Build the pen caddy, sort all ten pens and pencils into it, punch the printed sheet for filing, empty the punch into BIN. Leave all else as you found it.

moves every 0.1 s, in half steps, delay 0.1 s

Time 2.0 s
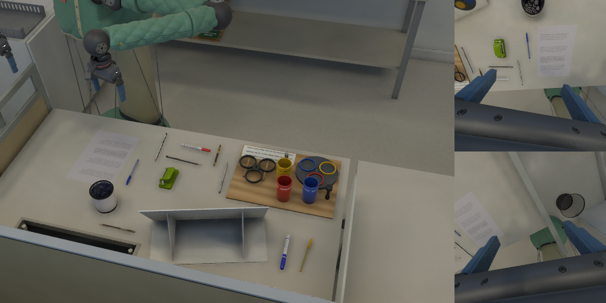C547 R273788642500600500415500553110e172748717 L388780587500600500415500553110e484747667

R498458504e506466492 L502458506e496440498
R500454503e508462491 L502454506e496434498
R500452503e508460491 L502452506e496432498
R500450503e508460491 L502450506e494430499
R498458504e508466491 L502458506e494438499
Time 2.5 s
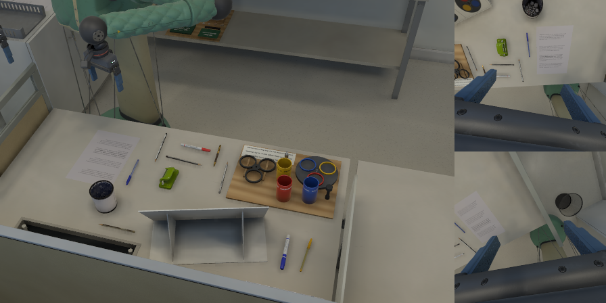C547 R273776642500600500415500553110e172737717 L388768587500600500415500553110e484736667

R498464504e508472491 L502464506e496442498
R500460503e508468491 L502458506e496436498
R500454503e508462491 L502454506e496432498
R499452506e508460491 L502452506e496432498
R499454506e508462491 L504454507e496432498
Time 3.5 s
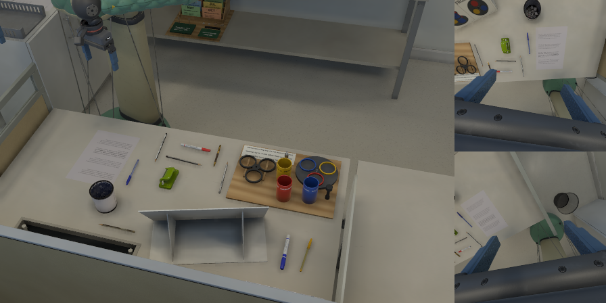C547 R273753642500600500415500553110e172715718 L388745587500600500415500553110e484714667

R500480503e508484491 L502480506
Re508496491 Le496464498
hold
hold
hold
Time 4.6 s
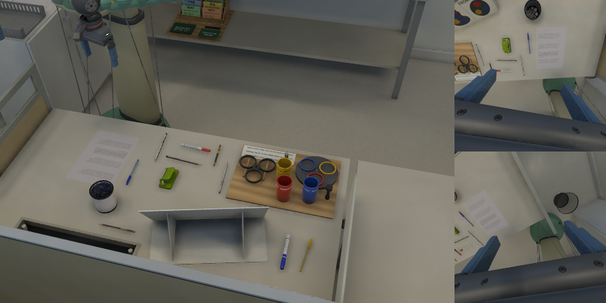C547 R273750642501600500415501553110e173710717 L389742587501600500415501553110e485711666

B499517509
B499521511
B498525512
B498529514
B498532516
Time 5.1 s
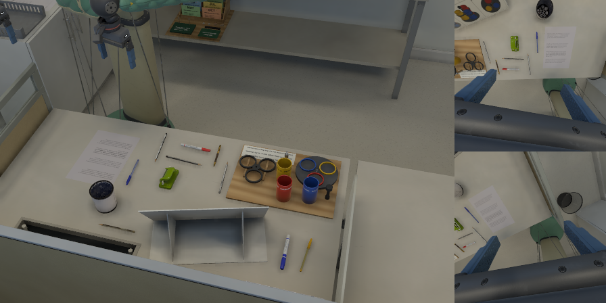C547 R288750635500600500413500550110e185710706 L405743583500600500413500550110e498712667

B498534517
B498538519
B497539520
B497541521
B497543522
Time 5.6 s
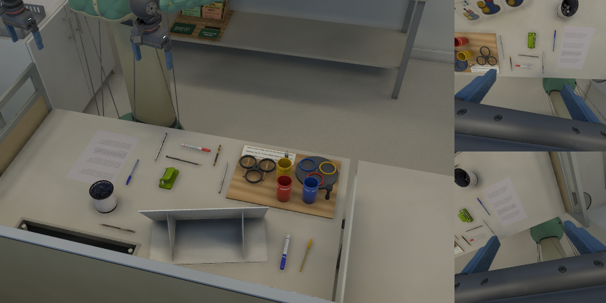C547 R316750623500600500410500544110e208710687 L436743580500600500410500544110e524711670

B497546523
B497546523
B497546523
L502496509 B497546523
B497546523
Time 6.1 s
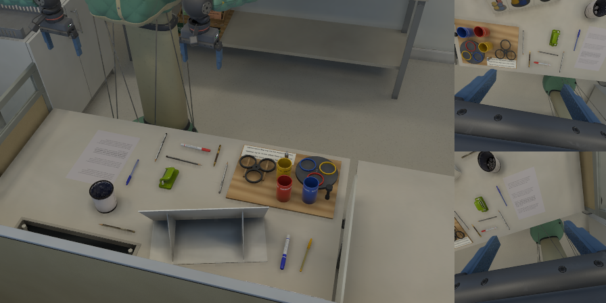C547 R353750611500600500407500536110e239710666 L477743579500600500407500536110e555711676

B497546523
B497544522
B497542521
B497542521
L499496508 B497540520
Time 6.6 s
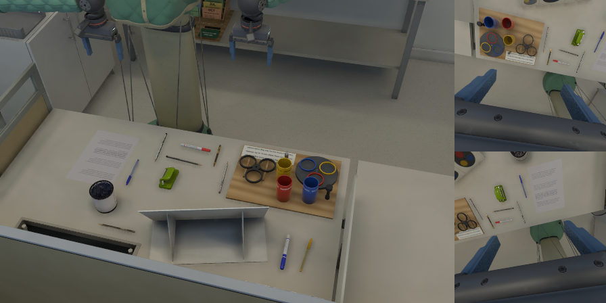C547 R390750603500600500404500528110e272710648 L516743581500600500404500528110e586711684

B497537519
B498535517
B498531515
B498527513
B499524512
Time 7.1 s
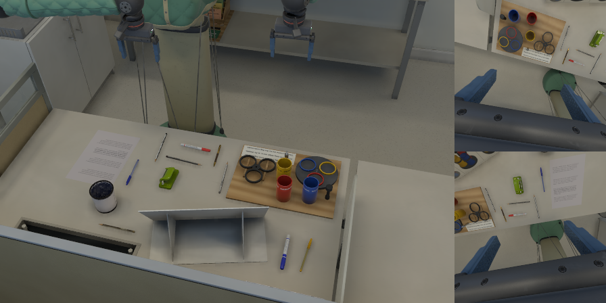C547 R421750598500600500402500521110e299710635 L548743585500600500402500521110e611711693

B499520510
B499516508
B499512506
L499496506 B500507504
B500503502
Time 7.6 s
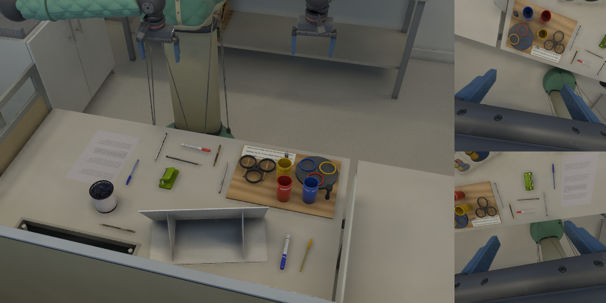C547 R437750597500600500402500517110e314710629 L564743588500600500402500518110e623710698

hold
hold
hold
hold
hold
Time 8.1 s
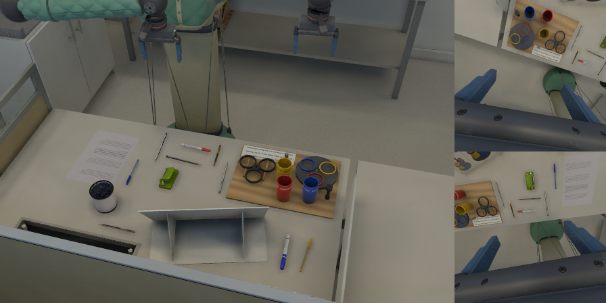C547 R437750596501600500401501517110e315710628 L565742588501600500402501517110e624710698

hold
hold
hold
R465516514500506500500 L499530508
R435536522500512500500 L500566510e504570492
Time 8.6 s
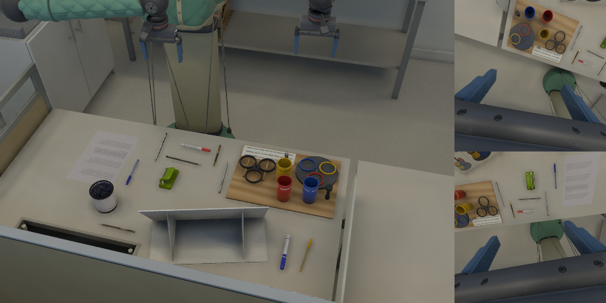C547 R438750596500600500401500517110e316710628 L565742588500600500402500517110e624710698

R418548526500516500500 L499588508
R416548528500516500500 L501590507e499584498
R411554530500518500500 L503602510502498499500e498550507
R400558536500520500500 L498602510500492500500e498546510
R393562537500520500500 L491604510500480500460
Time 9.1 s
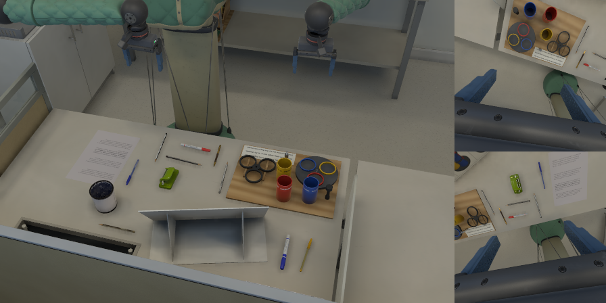C547 R417763603500600500405501531110e296718639 L566765588500600500401500516110e623739697

R392560535500520500500 L482600510499462498460
R390564534500522500500 L476608509499448498460
R395562533501520502500e426534577 L472608507500444500460
R395564533501520502500e430528582 L474612506500444500460
R397562533500520500500e432526587 L474610506498444501470
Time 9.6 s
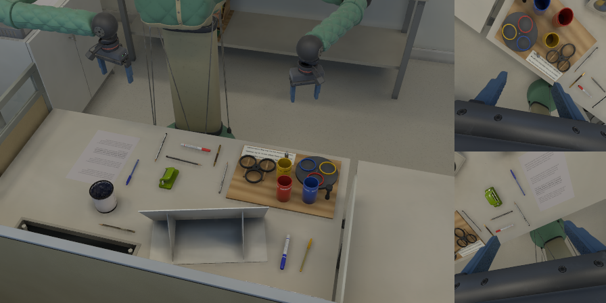C547 R388781612500600500413500549110e271728661 L560795589501600500402501479070e622752699

R396562534500520500500e436526592 L474610509498444501500
R393560534500522500500 L476610509500444500500
R393564537501522502500 L477612506500444500500
R393564534500520500500 L478612505499444498500
R392564533500520500500 L481614505499444498500
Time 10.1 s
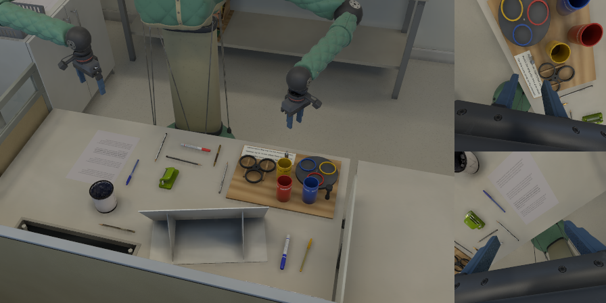C547 R362797620501600500423500564110e253735689 L554824590500600501423500436040e615774701

R395562533500520500500e466506591 L487608506498446501500
R396562534500520500500 L491596505498452501500
R394562536498522501500 L495576504499462498500
R392564535501522502500 L497548503499476498500
R397560533500520500500 L498516501500490500500
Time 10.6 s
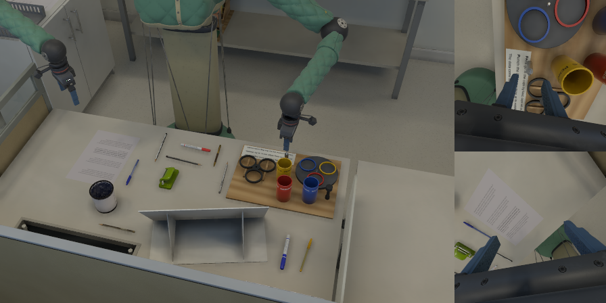C547 R330817630501600500439500579110e242737718 L550856591500600500466500406040e605796705

R406556528500518500500 L498502501
R425544523498514501500
R453526516498510501500
R479510509
hold
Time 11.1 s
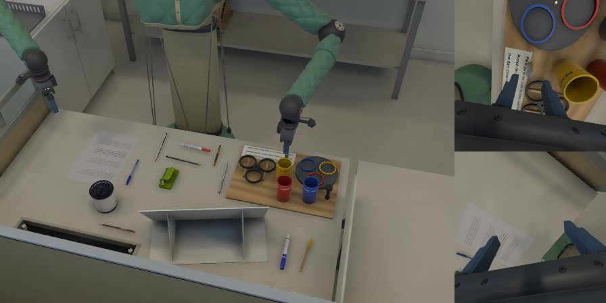C547 R308831636501600500452501587110e239737736 L550858591500600500471500404040e604798705

hold
hold
hold
hold
R501496502 L501494504
R503494503
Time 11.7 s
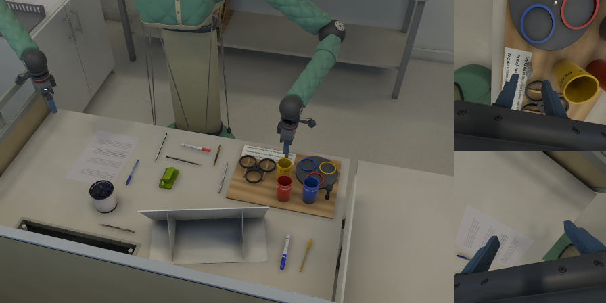C547 R307831637500600500452500588110e239737736 L550858591500600500470500404040e604798705

L501496504
hold
L501496502
L501498502
L498518501
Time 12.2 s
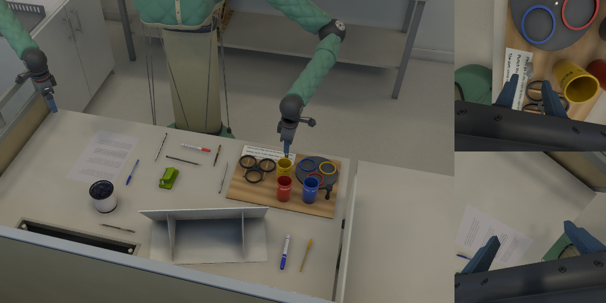C547 R308831637500600500452500588110e239737736 L550858591500600500470500404040e604797706

L497542503
L500552503
L501552502
L500538503
L500530503499500498460
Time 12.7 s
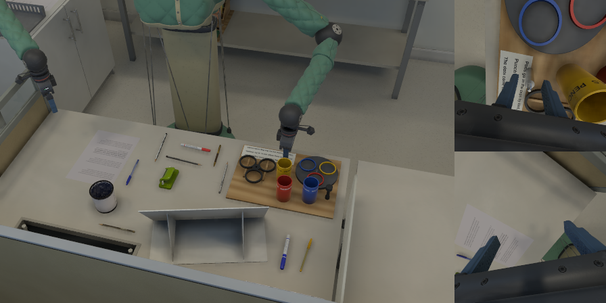C547 R307831637500600500452500588110e239737736 L550869591500600500470500404040e601802706

L500514503
hold
hold
hold
hold
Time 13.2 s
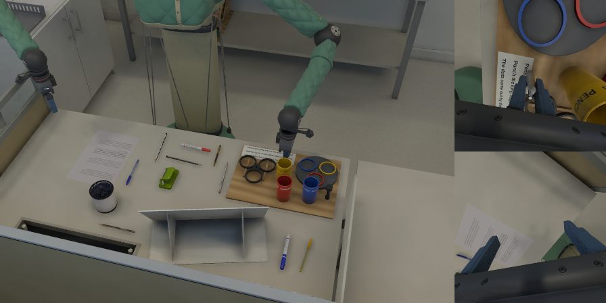C547 R307831637500600500452500588110e239737736 L550873591501600500470500404015e600803707

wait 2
L510474497500492500500
L524450491500484500500
L553450477500472503500
L585462461498460501500
L600476451500454500500
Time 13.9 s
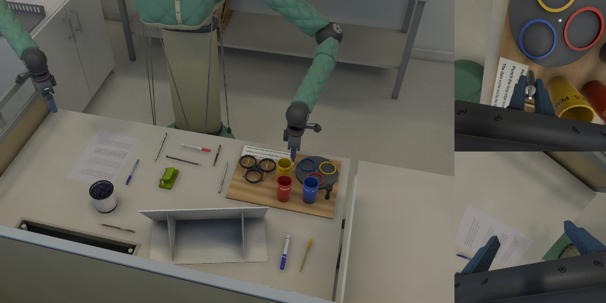C547 R307831637500600500452500588110e239737736 L556865588500600500483500402015e602801706

L601486450500452500500
L585500461500460500500
L562508472500470500500
L533506486500484497500
L507498499
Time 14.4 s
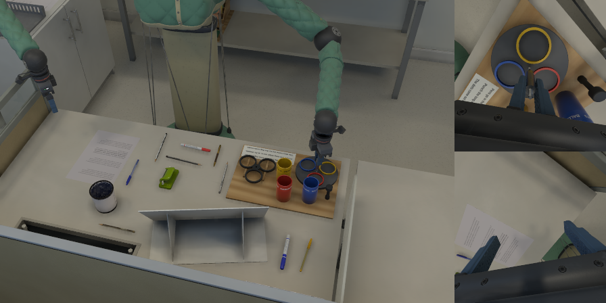C547 R308831636500600500452500588110e239737736 L581864576499600500522501403015e600803702

hold
hold
hold
hold
L500498500
hold
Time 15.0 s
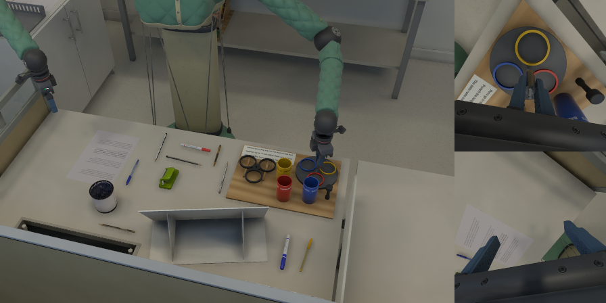C547 R308831637500600500452500588110e239737736 L581864576500600500523500403015e599803701

L498496501
hold
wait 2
L496508508e496502495
L495520512e494506499
L496522508e492510499
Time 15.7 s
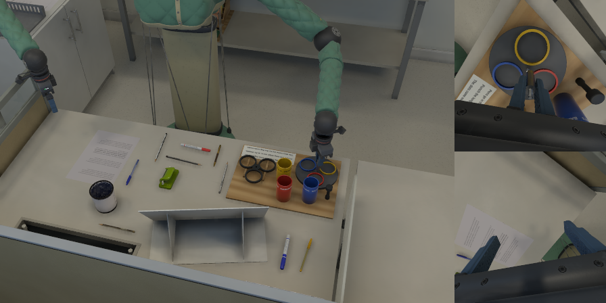C547 R308831637500600500452500588110e239737736 L580865576500600500522500403015e599803701

L498516504
R498498501 L500506503
L500500503499508498500
L500500503499548498500
L500500503500592500500
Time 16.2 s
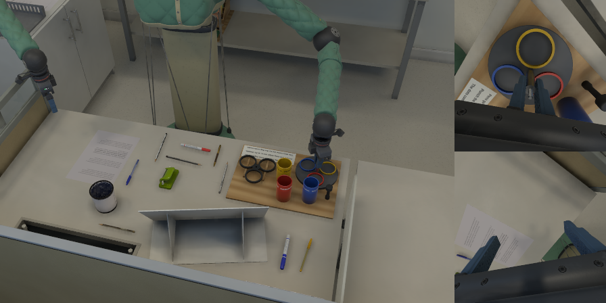C547 R307831637500600500452500588110e239737736 L580869577500600500522500402015e599804702

L500500503500612500500
L500500503500614500500
L500500503500614500500
L500500503499616498500
L500500503499614498500
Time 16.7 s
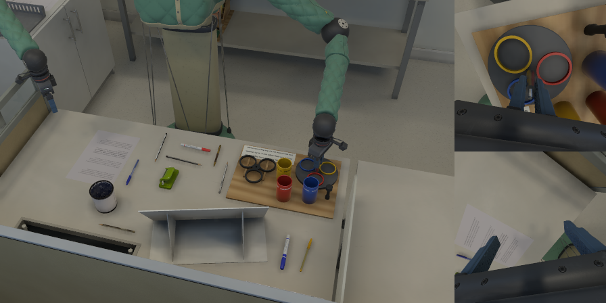C547 R307831637500600500452500588110e239737736 L580869577500600500429500429015e607791699

L498500501499614498500
L498500501499610498500
L498500501500610500500
L498500501500608500500
L498500501499608498500
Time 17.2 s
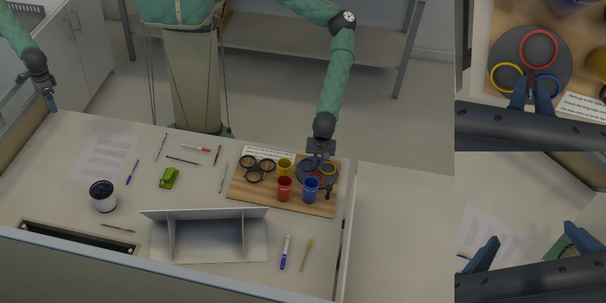C547 R308831637500600500452500588110e239737736 L580869577500600500404500528015e611780695

L498500501500610500500
L498500501500608500500
L498500501500610500500
L498500501500610500500
L498500501500610500500
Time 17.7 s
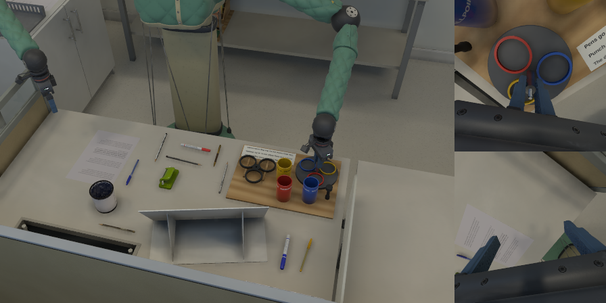C547 R307831637500600500452500588110e239737736 L580869577500600500465500594015e613773693

L498500501500608500500
L497500503500608500500
L497500503500608500500
L497500503500608500500
L497500503500608500500
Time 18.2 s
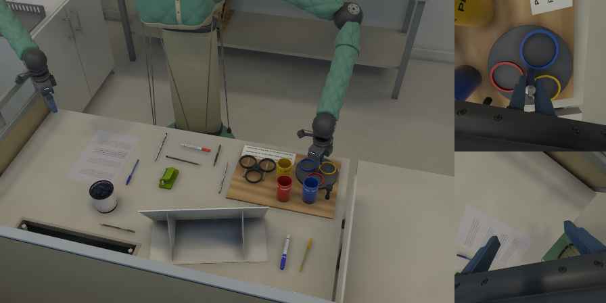C547 R308831636500600500452500588110e239737736 L580869577500600500570500571015e615769691

L498502501500592500512
L500502503500552500500
L500502503500514500500
L498498501
hold
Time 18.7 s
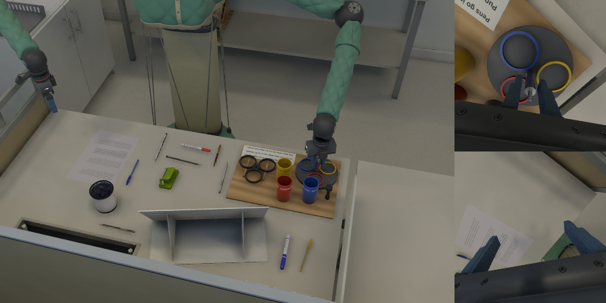C547 R307831636500600500452500588110e239737736 L580870577500600500599500515027e615767690

hold
L500494503
hold
hold
L500494503
hold
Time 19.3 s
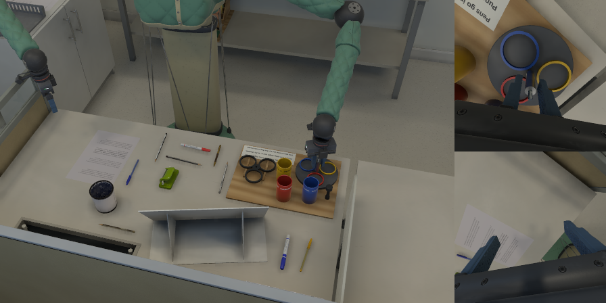C547 R308831637500600500452500588110e239737736 L580869577500600500599500515027e615767690

hold
hold
L500496503500454500500
L500496503500408500500
L500498503500394500500
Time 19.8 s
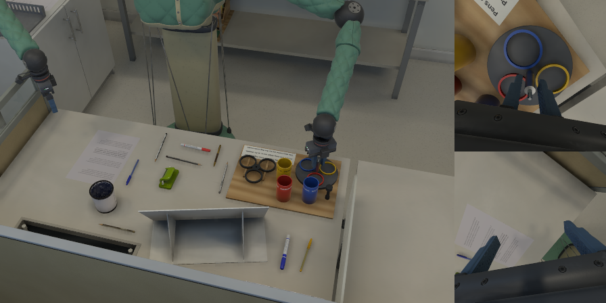C547 R308831636500600500452500588110e239737736 L580869577500600500596500529027e615767690

L498498501500394500500
L498496501499394498500
L498496504499392498500
L500496503500392500500
L500496503500394500500
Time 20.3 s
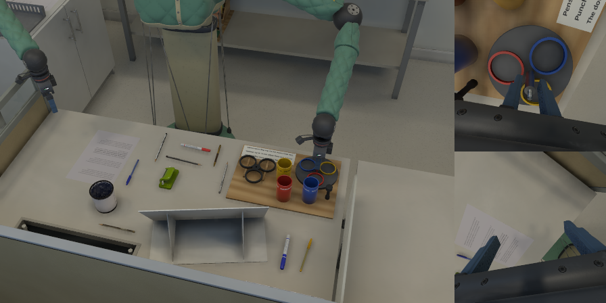C547 R308831636500600500452500588110e239737736 L580869578500600500516500599027e614770692

L498496501500392500500
L498496501500392500500
L500498503500392500500
L500496503499392498500
L498496501500390500500
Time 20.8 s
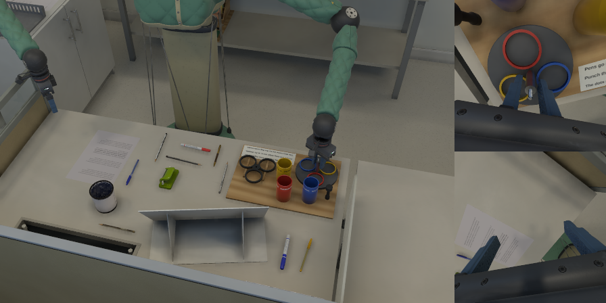C547 R308831636500600500452500588110e239737736 L580869577500600500424500565027e613775694

L498498504500388500500
L500496503500390500500e481544508
L498496501500386500500
L500498503500388500500
L500498503499388498500
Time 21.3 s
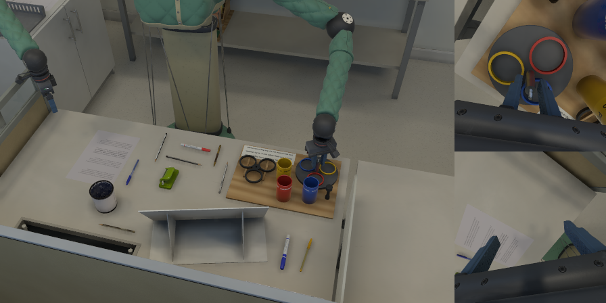C547 R308831637500600500452500588110e239737736 L580869577500600500403500475027e610784697

L500496503499386498500
L498496501500386500500
L498498501500388500500
L498498501500388500500
L500496503500386500500
